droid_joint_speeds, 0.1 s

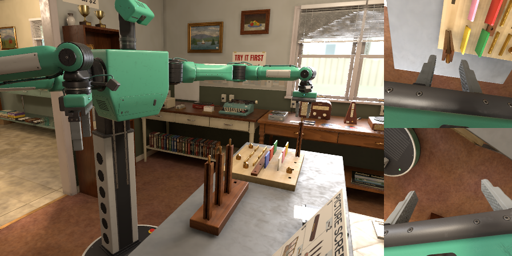R joints 103 81 -92 123 -83 97 -12, 436 -410 321, 0 0 -100, 82 -58 0, 110. L joints 87 68 -85 64 88 -92 -78, 612 657 256, 0 0 -100, -96 -27 0, 40. Torso joints 723. Base. Camera 1106 -704 527, -66 71 -25, 73 68 1

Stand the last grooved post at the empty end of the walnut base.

[0.00, 0.00, 0.00, 0.00, 0.00, 0.00, 0.00, 0.00, -0.24, -0.02, 0.00, 0.00, 0.01, 0.25, 0.01, 0.63, 0.000, 0.000, 0.000, 0.00]
